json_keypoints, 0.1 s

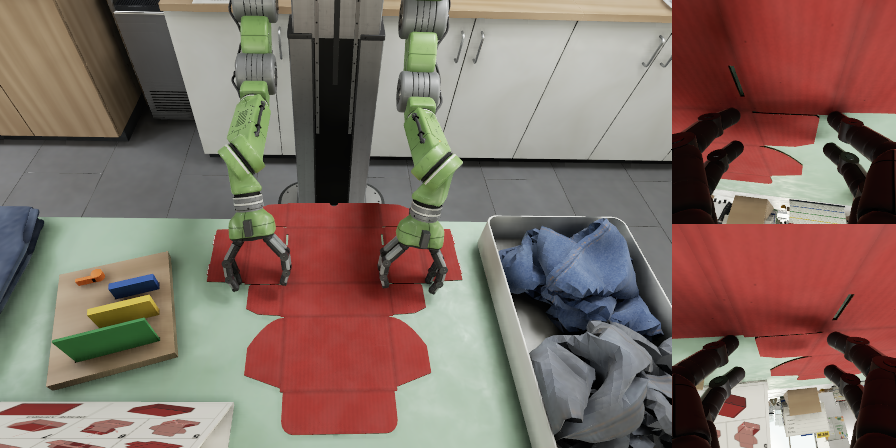R 635 -160 829, 64 13 -75, -9 99 9, 84, tips 18 -51 146, 18 49 147, -18 49 147, -18 -49 147. L 634 152 827, 45 -12 -89, 7 99 -10, 83, tips 18 49 146, 18 -50 147, -18 -50 147, -18 50 147. Base. Camera 1093 -24 1590, -62 2 -78, 1 100 3
{"right": {"points": [558.0, -175.5, 920.0, 640.1, -211.7, 824.8, 630.4, -108.5, 834.1], "thumb": [18.1, -50.6, 146.2], "index": [18.4, 49.5, 146.8], "middle": [-18.4, 49.5, 146.8], "ring": [-18.4, -49.5, 146.8]}, "left": {"points": [580.2, 166.8, 933.4, 637.2, 203.3, 821.8, 630.1, 101.4, 832.1], "thumb": [17.7, 48.8, 146.2], "index": [18.4, -49.9, 146.7], "middle": [-18.4, -49.9, 146.7], "ring": [-18.4, 49.8, 146.9]}, "base": [0.0, 0.0, 0.000]}

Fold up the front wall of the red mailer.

{"right": {"points": [548.2, -176.5, 917.0, 629.6, -212.3, 820.8, 620.4, -108.3, 831.6], "thumb": [19.2, -51.2, 147.1], "index": [18.4, 49.6, 146.8], "middle": [-18.4, 49.6, 146.8], "ring": [-18.4, -49.6, 146.8]}, "left": {"points": [570.0, 167.3, 929.2, 626.2, 199.7, 816.8, 619.9, 102.0, 828.7], "thumb": [19.7, 43.8, 147.2], "index": [18.4, -49.9, 146.9], "middle": [-18.4, -49.9, 146.9], "ring": [-18.4, 50.1, 146.9]}, "base": [-34.7, -0.1, 0.000]}
